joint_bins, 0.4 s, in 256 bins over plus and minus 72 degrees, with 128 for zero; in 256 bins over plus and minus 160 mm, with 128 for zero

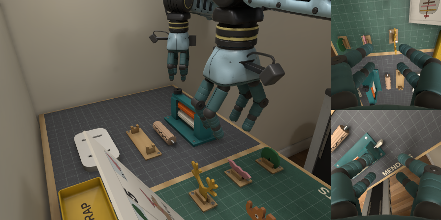R joints 24 45 -42 119 50 -101 155, 382 -196 145, 0 0 -100, -24 -97 0, 37, tips 18 -27 131, 19 27 131, -19 26 131, -19 -26 131. L joints 45 62 -63 133 -114 93 85, 334 203 191, 0 0 -100, 94 33 0, 39, tips 18 28 131, 19 -27 131, -19 -28 131, -19 28 131. Torso joints 815. Base. Camera 451 566 411, -3 -89 -46, -100 5 -3

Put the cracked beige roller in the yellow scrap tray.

127 129 128 131 127 127 130 84 128 128 128 128 128 128 128 128 128 128 128 128 127 131 128 131 128 127 129 90 128 128 128 128 128 128 128 128 128 128 128 128 128 152 119 118
